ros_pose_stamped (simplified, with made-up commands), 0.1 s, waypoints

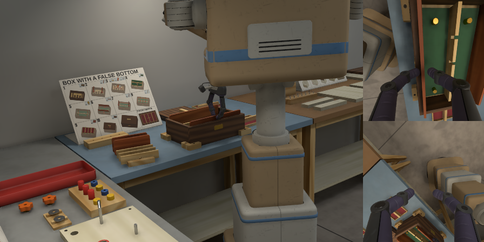R 291 -237 1073, 0 0 -100, -99 16 0, 34, tips 0 -25 146, 0 25 147. L 291 157 929, 14 9 -99, 84 51 16, 13, tips 0 15 146, 0 -14 146. Base. Camera -1376 326 1381, 96 -2 -27, -4 -100 -7
right_pose: {position: {x: 0.2915, y: -0.2374, z: 1.0728}, orientation: {x: 0.647, y: -0.762, z: 0.002, w: 0.000}}
right_gripper: {position: 0.0341}
right_thumb: {thumb_x: 0.0000, thumb_y: -0.0255, thumb_z: 0.1459}
right_index: {index_x: 0.0000, index_y: 0.0252, index_z: 0.1468}
left_pose: {position: {x: 0.2909, y: 0.1567, z: 0.9291}, orientation: {x: 0.490, y: 0.868, z: 0.073, w: 0.039}}
left_gripper: {position: 0.0133}
left_thumb: {thumb_x: 0.0000, thumb_y: 0.0154, thumb_z: 0.1456}
left_index: {index_x: 0.0000, index_y: -0.0145, index_z: 0.1464}
base: {forward: 0.0000, left: 0.0000, turn_left: 0.000}

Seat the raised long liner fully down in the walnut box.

right_pose: {position: {x: 0.2918, y: -0.2372, z: 1.0728}, orientation: {x: 0.647, y: -0.762, z: 0.002, w: 0.001}}
right_gripper: {position: 0.0342}
right_thumb: {thumb_x: 0.0000, thumb_y: -0.0272, thumb_z: 0.1465}
right_index: {index_x: 0.0000, index_y: 0.0260, index_z: 0.1470}
left_pose: {position: {x: 0.2900, y: 0.1560, z: 0.9297}, orientation: {x: 0.490, y: 0.868, z: 0.073, w: 0.039}}
left_gripper: {position: 0.0047}
left_thumb: {thumb_x: 0.0000, thumb_y: 0.0114, thumb_z: 0.1456}
left_index: {index_x: 0.0000, index_y: -0.0105, index_z: 0.1464}
base: {forward: 0.0001, left: 0.0002, turn_left: 0.000}
